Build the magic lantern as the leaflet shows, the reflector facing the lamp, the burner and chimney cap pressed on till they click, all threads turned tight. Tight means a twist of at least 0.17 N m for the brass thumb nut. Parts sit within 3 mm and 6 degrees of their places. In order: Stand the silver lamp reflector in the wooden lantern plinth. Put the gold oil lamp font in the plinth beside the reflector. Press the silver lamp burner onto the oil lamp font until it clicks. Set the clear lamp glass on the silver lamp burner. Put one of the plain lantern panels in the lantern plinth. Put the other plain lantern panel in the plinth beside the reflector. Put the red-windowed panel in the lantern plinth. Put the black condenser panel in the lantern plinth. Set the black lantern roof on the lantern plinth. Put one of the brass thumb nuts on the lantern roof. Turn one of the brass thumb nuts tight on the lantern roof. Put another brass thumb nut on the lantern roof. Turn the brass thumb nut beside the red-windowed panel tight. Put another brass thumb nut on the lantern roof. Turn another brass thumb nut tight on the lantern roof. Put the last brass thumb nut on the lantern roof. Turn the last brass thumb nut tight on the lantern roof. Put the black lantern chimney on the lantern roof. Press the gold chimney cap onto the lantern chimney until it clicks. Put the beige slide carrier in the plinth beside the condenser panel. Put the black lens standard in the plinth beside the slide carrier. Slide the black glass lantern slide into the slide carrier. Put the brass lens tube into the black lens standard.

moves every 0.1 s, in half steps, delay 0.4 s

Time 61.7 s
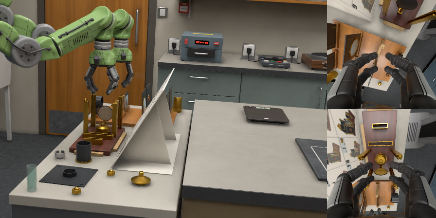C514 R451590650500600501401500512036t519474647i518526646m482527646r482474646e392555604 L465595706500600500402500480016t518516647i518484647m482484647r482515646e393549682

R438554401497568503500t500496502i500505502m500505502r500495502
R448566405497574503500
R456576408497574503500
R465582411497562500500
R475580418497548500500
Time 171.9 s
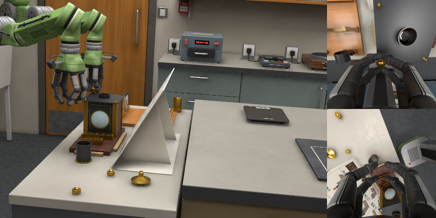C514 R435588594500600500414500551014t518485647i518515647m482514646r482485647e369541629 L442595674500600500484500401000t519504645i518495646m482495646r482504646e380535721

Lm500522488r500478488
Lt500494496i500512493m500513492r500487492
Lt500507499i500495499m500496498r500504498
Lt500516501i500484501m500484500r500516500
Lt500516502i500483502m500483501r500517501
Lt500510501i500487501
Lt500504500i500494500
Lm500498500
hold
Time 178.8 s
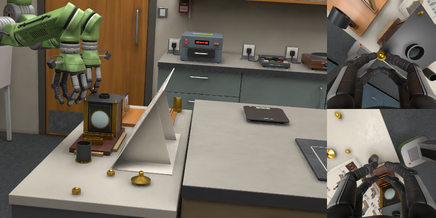C514 R435588594500600500414500551014t518485647i518515647m482514646r482485647e369541629 L438595672500600500553500415017t519517646i518483646m482494642r482505643e381555719

L499500501500498500500t500496499i500506499m500502499r500497499
L497500500500496500500t500501500i500499500m500499500r500501500
L497498500500490500500t500501500i500499500m500499500r500501500
L500498500500474500500t500502500i500499500m500499500r500502500
L503496497500452500500t500502500i500498500m500498500r500502500
L509494494500424500500t500505500i500495500m500492501r500508501
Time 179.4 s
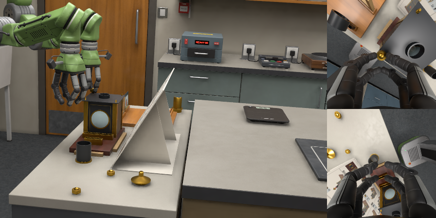C514 R435588594500600500414500551014t518485647i518515647m482514646r482485647e369541629 L438595672500600500553500415019t519517647i518482647m482493643r482506643e381555719

L510492493499402499500t500505499m500489502r500512502
L513494496499392499500t500502500i500498500m500489503r500512503
L516498499500390500500m500492502r500508502
L517498503500390500500r500505501
L514498506499392499500m500497501
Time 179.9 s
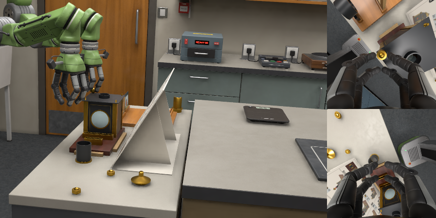C514 R435588594500600500414500551014t518485647i518515647m482514646r482485647e369541629 L440594670500600500586500448028t519522647i518478647m482488644r482512644e382551718

L513498510499392499500
L513498513500392500500
L508498514500392500500
L506498517500390500500
L503498520500390500500e499492507
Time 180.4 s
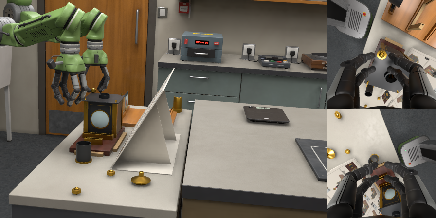C514 R435588594500600500414500551014t518485647i518515647m482514646r482485647e369541629 L444594670500600500588500548031t519523647i518477647m482478646r482523646e384545717

L500498520500392500500
L496498518499392499500
L493500518500390500500
L489500517500390500500e491494508
L486498514500392500500e489504508
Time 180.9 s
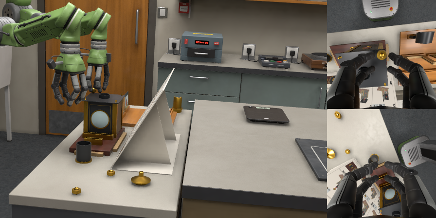C514 R435588594500600500414500551014t518485647i518515647m482514646r482485647e369541629 L446594674500600500502500600030t519523647i518477647m482477647r482523646e384541719

L484498513500392500500e489508508
L483500508500390500500e490508507
L482500504500390500500e490508504
L482498501500390500500e492508503
L482498499500392500500e493506501
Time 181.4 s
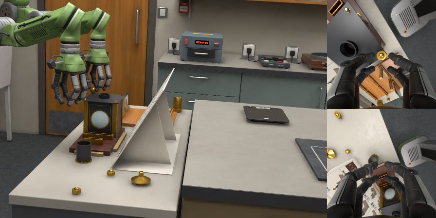C514 R435588594500600500414500551014t518485647i518515647m482514646r482485647e369541629 L444594678500600500415500552030t519523647i518477647m482477647r482523646e380540722

L483500494500392500500e492504500
Re501498499 L484500490500392500500e496506499
L487504490500392500500e497502497
L490504490500408500500e500496497
L493504493500430500500
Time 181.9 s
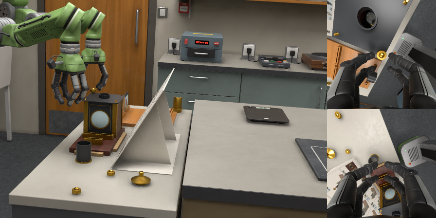C514 R435588594500600500414500551014t518485647i518515647m482514646r482485647e369542629 L440594678500600500412500452030t519523647i518477647m482477647r482523646e378541723

L496502496500456500500
L496500499500478500500t500497500i500503500m500503500r500498500
L497498500499492499500t500491500i500509500m500508500r500493500
Lt500496499i500503499m500503499r500497500
L500498503500500500500t500495498i500508497m500508497r500492498
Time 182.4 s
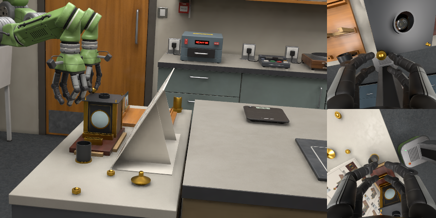C514 R435588594500600500414500551014t518485647i518515647m482514646r482485647e369541629 L438595676500600501476501403030t519523647i518477647m482477647r482523646e377541722

Lt500491496i500516494m500514495r500487495
Lt500485494i500522491m500519492r500481492
L499498501i500520492m500514494
L499498501500502500500t500485495i500521492m500509497r500491497
L499498504500520500500t500485494m500508497
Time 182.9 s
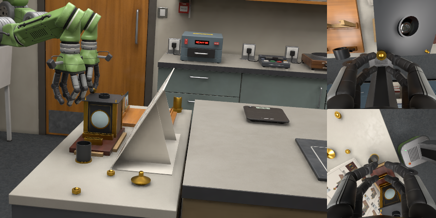C514 R435588594500600500414500551014t518485647i518515647m482514646r482485647e369541629 L437595675500600500483500402020t519518646i518482646m482485645r482516645e377540722

L500498508499546499500
L504498513499576499500
L507498516500600500500
L511498514500610500500
L514500511500612500500
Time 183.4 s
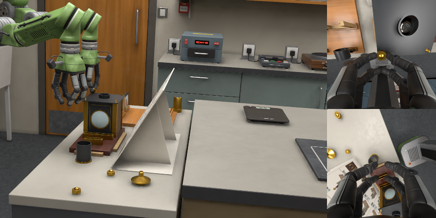C514 R435588594500600500414500551014t518485647i518515647m482514646r482485647e369541629 L438595676500600500472500404018t519516646i518483646m482495642r482506642e377541723

L516498507500612500500
L516498504500612500500
L516498499500612500500
L516498496500612500500
L513498493500612500500
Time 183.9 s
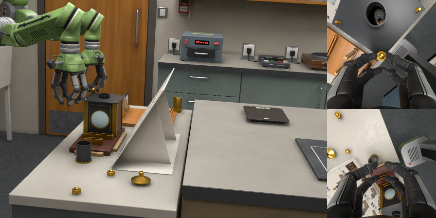C514 R435588594500600500414500551014t518485647i518515647m482514646r482485647e369541629 L441595679500600500405500469018t519517646i518483646m482495642r482506642e379545723

L511500489500610500500
L509500486499612499500
L504498484499612499500
L501498484500612500500
L497500483500612500500
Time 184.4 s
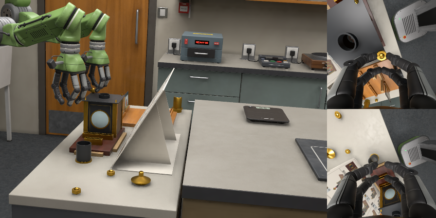C514 R435588594500600500414500551014t518485647i518515647m482514646r482485647e369541629 L445595678500600500427500568018t519517646i518483646m482495642r482506642e384548720

L494498483500612500500
L490498484500612500500
L487500487500610500500
L484498490500610500500
L482498493500612500500
